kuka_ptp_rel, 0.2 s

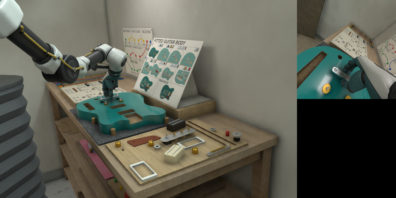R joints 42 -3 56 28 -74 -50, 618 -118 911, -2 3 -100, 64 77 1, 20, tips 15 29 124, 24 65 125, 6 65 125, -10 43 55, -22 42 51. Torso joints 457. Base. Camera -448 -788 1272, 88 38 -30, 38 -92 -7

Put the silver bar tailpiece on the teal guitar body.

PTP_REL {A1 -0.03, A2 0.00, A3 0.06, A4 -0.01, A5 -0.02, A6 0.01}
GRIP(21.8)
SET_ring({ring_x 0.1, ring_y -1.8, ring_z 3.9})
SET_little({little_x -0.3, little_y -2.0, little_z 4.0})
